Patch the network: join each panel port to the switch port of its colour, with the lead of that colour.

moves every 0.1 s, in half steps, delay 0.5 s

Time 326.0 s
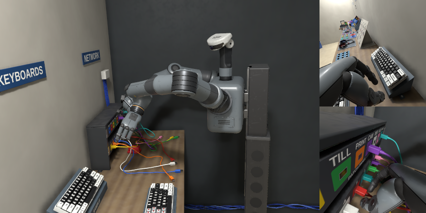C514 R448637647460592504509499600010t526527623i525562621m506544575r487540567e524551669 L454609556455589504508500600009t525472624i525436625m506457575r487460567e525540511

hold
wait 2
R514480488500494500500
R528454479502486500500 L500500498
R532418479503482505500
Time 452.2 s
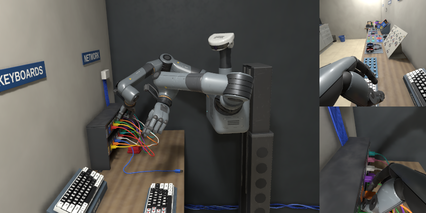C514 R444612647446584508533513593014t523523625i525563625m506544575r487540567e512538682 L487591522447584489479500598009t525471624i525435624m506457575r487460567e569543492

R520504502513478498500i500502500
R516504501511480498500
R508502501506490499500
hold
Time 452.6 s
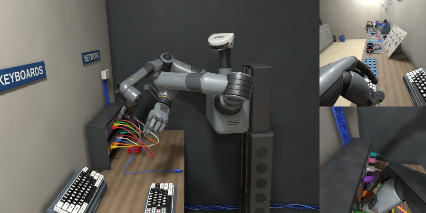C514 R445613647446584507526509596013t527523625i525562625m506544575r487540567e513537682 L487591522447584489480500598009t525471624i525435624m506457575r487460567e569543492

hold
Rt500504500i500498500
R502500500t500514499i499489498
Rt500515498i499489498
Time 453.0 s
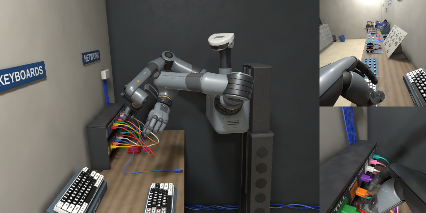C514 R449613648446584505510501599014t525523625i525563625m506544575r487540567e515534684 L487591522447584489480500598009t525471624i525435624m506457575r487460567e569543492

Ri499490498
Rt500507498i499494498
Rt500510498i499490497
Rt501514496i499487495
